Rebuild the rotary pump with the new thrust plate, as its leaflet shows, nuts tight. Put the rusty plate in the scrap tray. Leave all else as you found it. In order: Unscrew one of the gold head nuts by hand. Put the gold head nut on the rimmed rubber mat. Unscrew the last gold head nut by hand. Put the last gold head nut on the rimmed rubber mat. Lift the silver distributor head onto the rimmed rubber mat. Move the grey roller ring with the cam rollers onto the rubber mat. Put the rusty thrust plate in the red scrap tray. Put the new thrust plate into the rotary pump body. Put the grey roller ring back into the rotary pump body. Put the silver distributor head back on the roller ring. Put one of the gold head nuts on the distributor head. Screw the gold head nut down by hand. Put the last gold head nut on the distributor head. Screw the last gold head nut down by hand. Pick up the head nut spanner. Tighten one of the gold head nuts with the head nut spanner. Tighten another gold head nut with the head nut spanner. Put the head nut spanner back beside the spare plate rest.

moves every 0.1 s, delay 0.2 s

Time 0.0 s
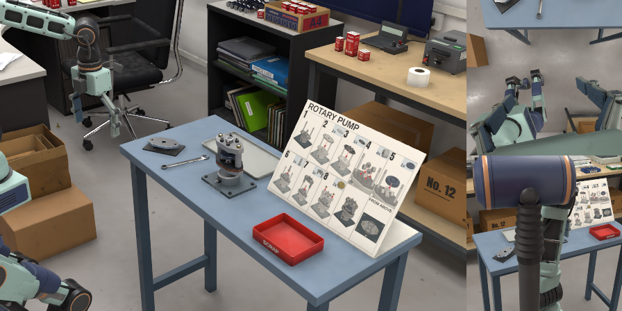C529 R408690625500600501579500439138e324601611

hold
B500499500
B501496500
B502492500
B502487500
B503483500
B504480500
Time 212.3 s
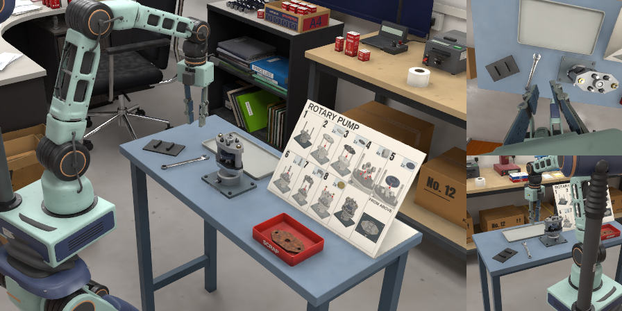C529 R477701664500600500593500462030e416606606

R492523507500445500500
R493523506501446500500
R493523506501445499500
R492523507501445499500
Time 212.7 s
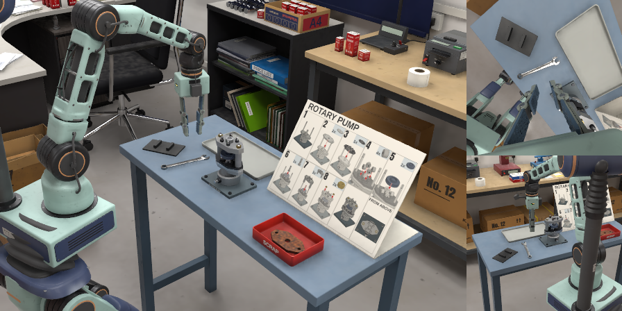C529 R474711667500600500590500543030e420607607

R492523507500445500500e515506501
R493523507500445500500
R493523506501446500500
R492521506501451500500
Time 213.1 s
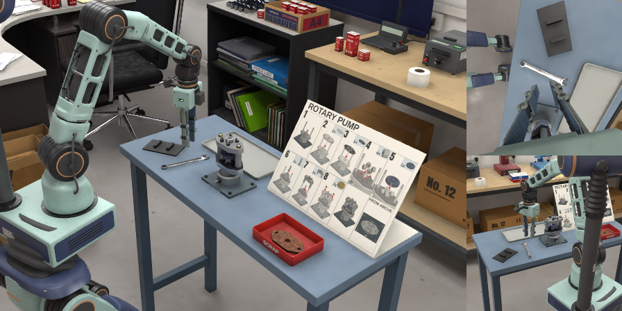C529 R471721670500600500528500596030e425609608

R494517505501466499500
R496513504500482500500
R498507502500493500500
hold
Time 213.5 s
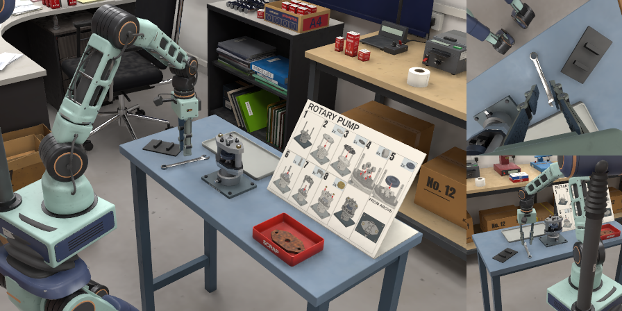C529 R468730673500600501460499591030e431612609

hold
hold
hold
hold
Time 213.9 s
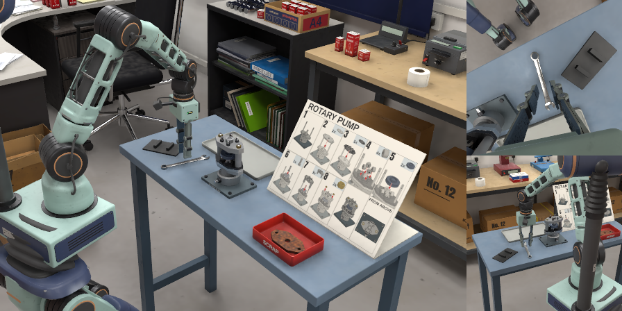C529 R467732673500600501454500589030e432613610

hold
R501506499
R502512499
R502516499
R501516499
R501513499
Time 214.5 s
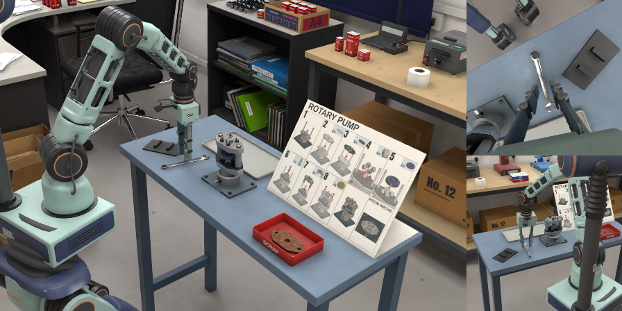C529 R468735673500600501454499589030e433613610

R500509499
R500505499
hold
hold
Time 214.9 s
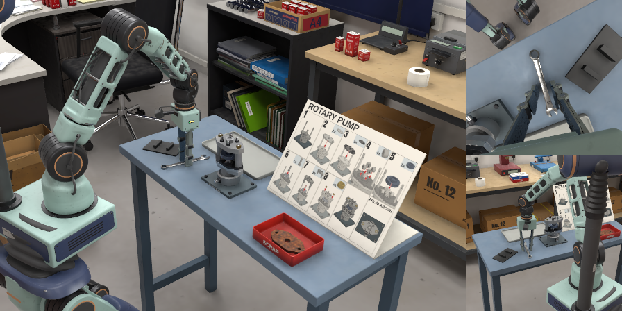C529 R468740673500600501454500589030e436615612

R500503500
R500501500500501500490
R500501500500501500490
R500501500501500500470
hold
